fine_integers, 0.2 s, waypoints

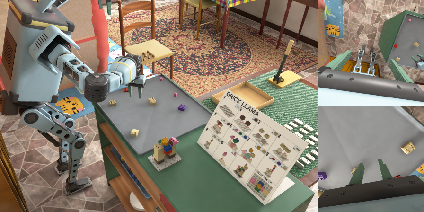R 370 -422 94, 0 0 -100, -70 71 -1, 40. L 432 17 417, 0 0 -100, 0 -100 0, 110. Base. Camera -220 -1573 1036, 43 66 -62, 84 -54 0
37027,-42215,9357,-11897,29056,-96,3997,43186,1668,41661,31408,-21,6,11000,0,0,0

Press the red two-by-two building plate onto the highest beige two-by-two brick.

37282,-40714,9157,-12402,28843,-96,3997,43143,1651,41679,31404,-20,11,11000,-6,-1,-4
